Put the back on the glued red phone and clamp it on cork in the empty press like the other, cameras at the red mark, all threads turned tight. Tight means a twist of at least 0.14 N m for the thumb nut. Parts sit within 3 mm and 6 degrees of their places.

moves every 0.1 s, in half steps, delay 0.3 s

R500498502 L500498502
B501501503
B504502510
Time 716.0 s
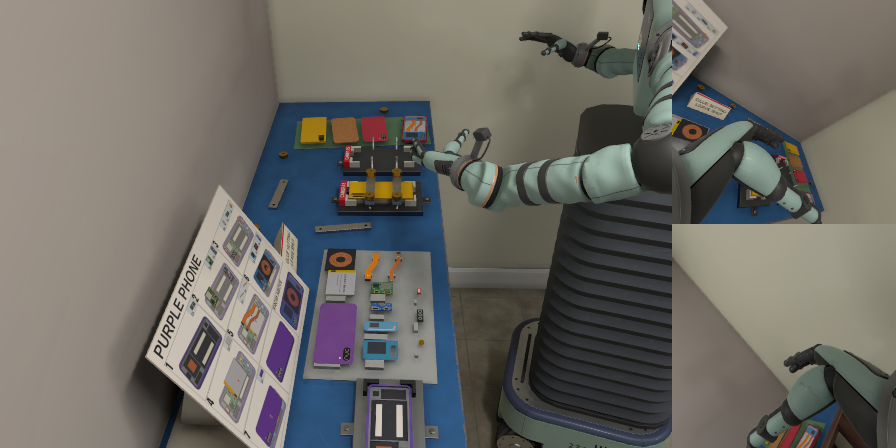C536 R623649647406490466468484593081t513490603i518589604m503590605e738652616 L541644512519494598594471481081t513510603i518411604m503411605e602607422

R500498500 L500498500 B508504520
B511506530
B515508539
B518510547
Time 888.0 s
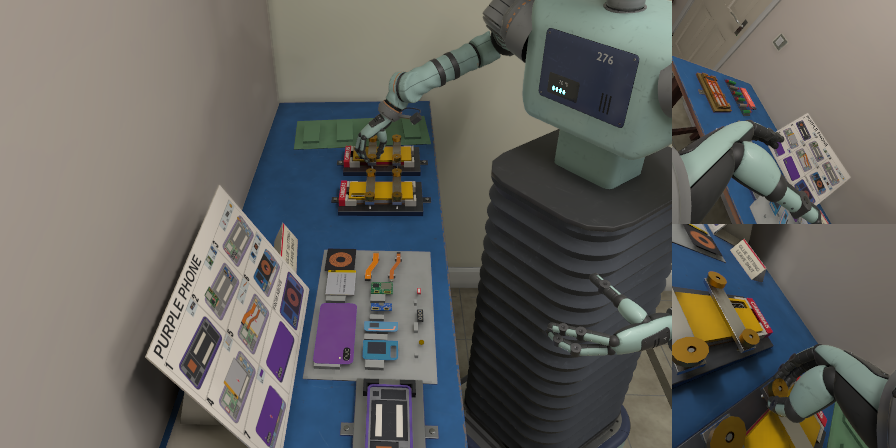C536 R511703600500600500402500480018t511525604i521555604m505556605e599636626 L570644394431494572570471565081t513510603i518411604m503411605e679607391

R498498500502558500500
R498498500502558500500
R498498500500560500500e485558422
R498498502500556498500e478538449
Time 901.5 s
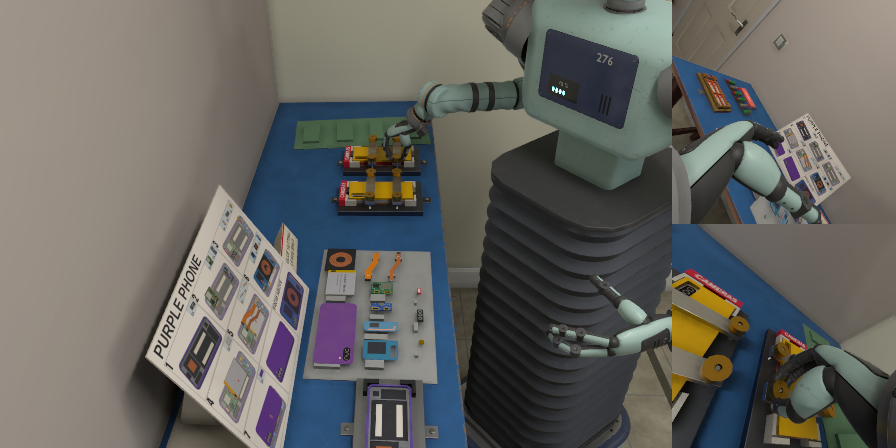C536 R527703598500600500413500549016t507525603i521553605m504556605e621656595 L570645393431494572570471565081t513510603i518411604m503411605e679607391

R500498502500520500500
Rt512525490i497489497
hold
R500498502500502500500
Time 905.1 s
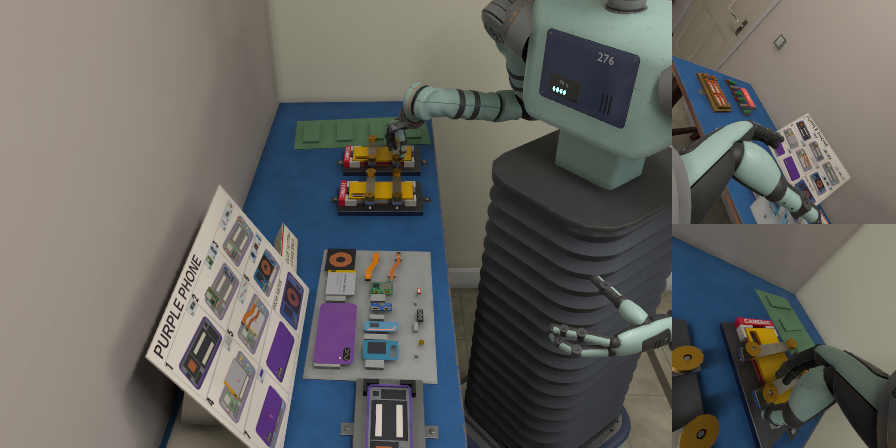C536 R528698598500600500460500592038t512512604i520562605m506563605e609665592 L570645393431494572571471565081t513510603i518411604m503411605e679607391

R498496500500498500500
R500494500500480500500e506468548
R500492502500462500500
R502492502500456500500
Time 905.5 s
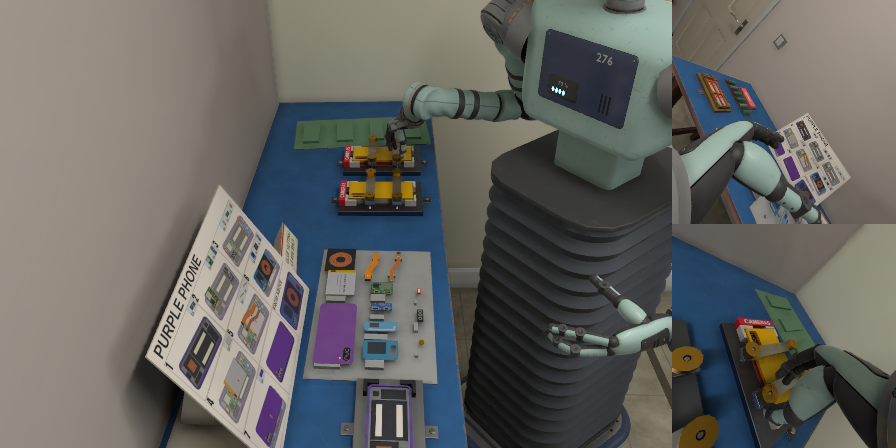C536 R527698598501600500460500591034t512516604i520562605m506562605e609665592 L570645393431494572570471565081t513510603i518411604m503411605e679607391

R502496502498454500500e513428575
R500500502498452500500
R498500500500450500500
R498500500500450500500
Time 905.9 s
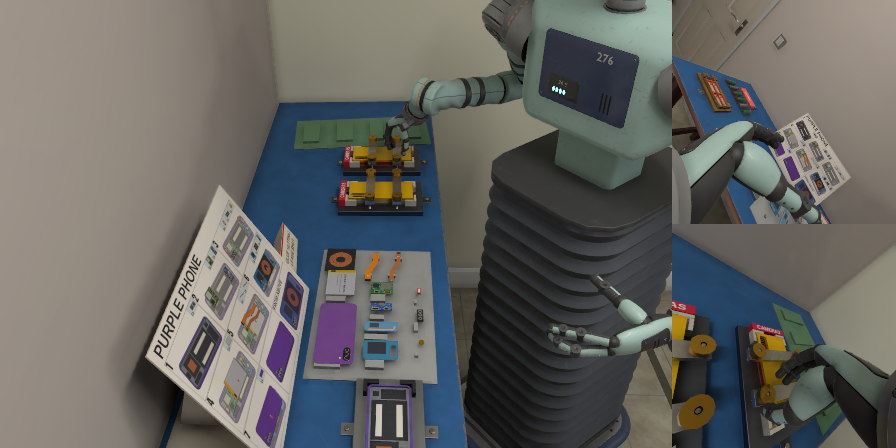C536 R527697598501600501436500577034t512516604i520562605m506562605e612656605 L570645393431494572571471565081t513510603i518411604m503411605e679607391

R500502502498450500500e490418557
R500504502498450502500
R500504502498450502500
R500506502498450500500
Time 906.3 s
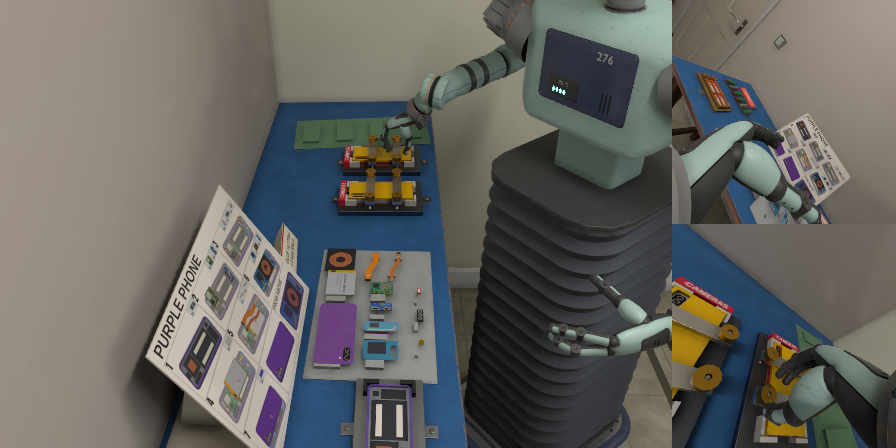C536 R527698598501600501412500548034t512516604i520562605m506562605e612640619 L570645393431494572570471565081t513510603i518411604m503411605e679607391

R498510500500454500500
R498516500500472500500
R498520500
R500514500
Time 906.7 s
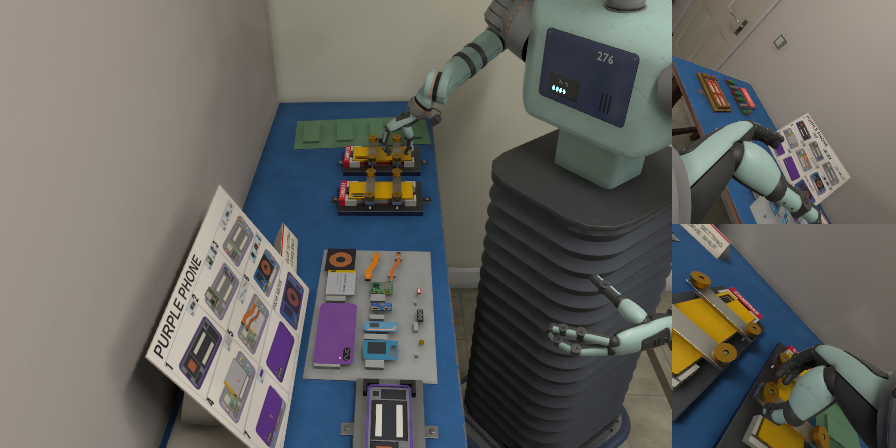C536 R528699598500600501401500512034t512516604i520562605m506562605e608623629 L570644394431494572571471565081t513510603i518411604m503411605e679607391

hold
hold
hold
R498498502t501502500i500497500m500498500
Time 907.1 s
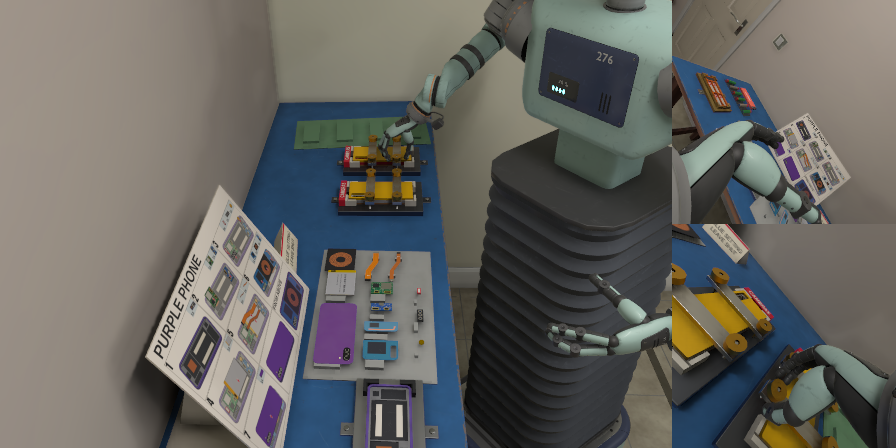C536 R527703598500600501400500504034t512516604i520562605m506562605e605622630 L570644394431494572570471565081t513510603i518411604m503411605e679607391

R496500501498500500500t501508500i500491500m500492500
Rt500511500i500489500m500489500
Rt500510500i500494500m500493500
Rt500498500i500499500m500498500
R500498500500504500500t501509497i499494498m499496498
